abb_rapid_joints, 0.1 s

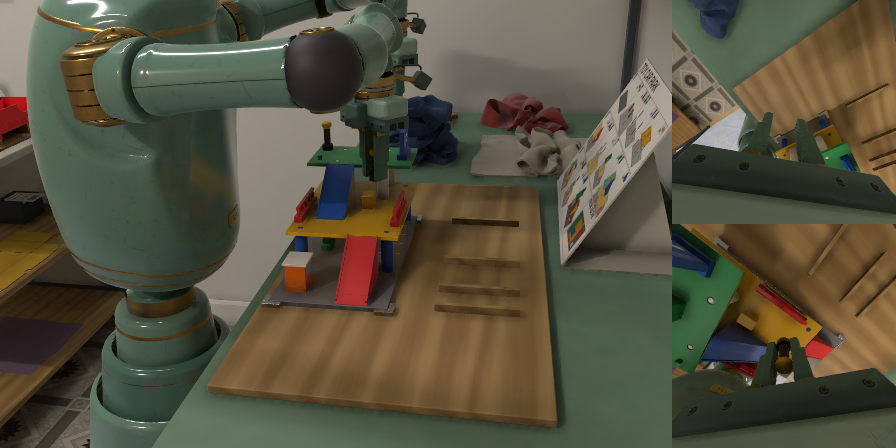R joints 105 22 -91 112 -120 108 11, 408 -44 973, 0 -1 -100, 71 -71 0, 19. L joints 111 65 -91 123 139 -116 -42, 409 280 1010, -1 -1 -100, 65 -76 0, 32. Torso joints 278. Base. Camera 523 -1142 1338, -15 91 -38, 99 15 -4
T_ROB_R: MoveAbsJ [105.2,21.9,-91.3,112.5,-119.8,108.2,10.9], vmax, fine, tool0;
T_ROB_R: g_MoveTo 18.8;
T_ROB_L: MoveAbsJ [110.9,65.0,-90.7,123.5,138.6,-116.5,-41.5], vmax, fine, tool0;
T_ROB_L: g_MoveTo 31.7;
Set_torso [278.2];
Set_base [0.0,0.0,0.0];

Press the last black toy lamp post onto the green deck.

T_ROB_R: MoveAbsJ [106.1,13.8,-88.1,113.7,-119.0,110.9,20.6], vmax, fine, tool0;
T_ROB_R: g_MoveTo 0.2;
T_ROB_L: MoveAbsJ [110.9,65.0,-90.7,123.7,138.4,-116.5,-41.4], vmax, fine, tool0;
